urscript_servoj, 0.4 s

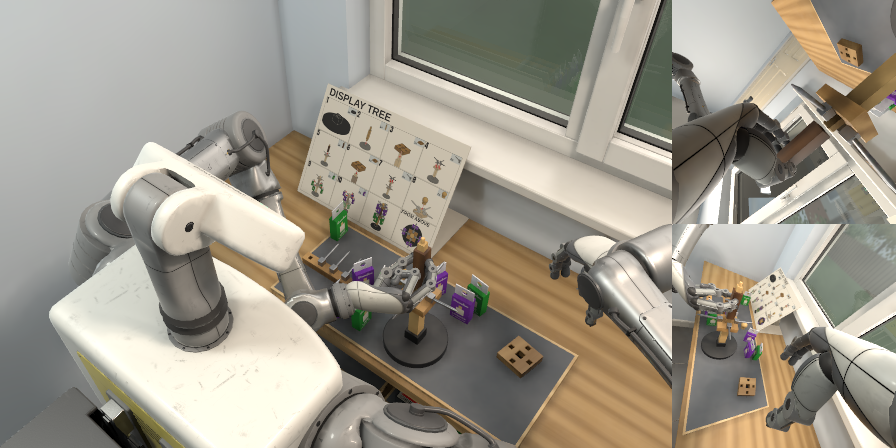R joints 49 76 -45 128 80 -57 13, 568 -243 352, 0 0 -100, 64 77 0, 81, tips 11 2 134, 26 100 135, 7 100 135, -11 44 71. L joints 69 37 -125 113 -62 -86 38, 529 25 273, 98 0 18, 0 100 1, 18, tips 16 -34 134, 26 -68 135, 6 -68 135, -11 -47 60. Torso joints 862. Base. Camera -141 -380 1192, 51 47 -72, 63 -77 -5
servoj([0.8520, 1.3335, -0.7864, 2.2419, 1.3910, -0.9907, 0.2242]) # right
rq_move(55) # right
set_thumb([0.011, 0.002, 0.134]) # right
set_index([0.026, 0.100, 0.135]) # right
set_middle([0.007, 0.100, 0.135]) # right
set_ring([-0.011, 0.044, 0.071]) # right
servoj([1.1975, 0.6491, -2.1864, 1.9737, -1.0906, -1.4966, 0.6614]) # left
rq_move(210) # left
set_thumb([0.016, -0.034, 0.134]) # left
set_index([0.026, -0.068, 0.135]) # left
set_middle([0.006, -0.068, 0.135]) # left
set_ring([-0.011, -0.047, 0.060]) # left
set_torso([0.862])
set_base([0.000, 0.000, 0.0000])

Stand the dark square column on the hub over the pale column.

rq_move(54) # right
set_thumb([0.011, 0.001, 0.133]) # right
set_ring([-0.011, 0.044, 0.070]) # right
servoj([1.2091, 0.6579, -2.1982, 1.9700, -1.0999, -1.4712, 0.6758]) # left
rq_move(247) # left
set_thumb([0.017, -0.061, 0.124]) # left
set_index([0.024, -0.056, 0.131]) # left
set_middle([0.006, -0.053, 0.128]) # left
set_ring([-0.011, -0.046, 0.061]) # left
set_base([0.000, 0.000, -0.0002])
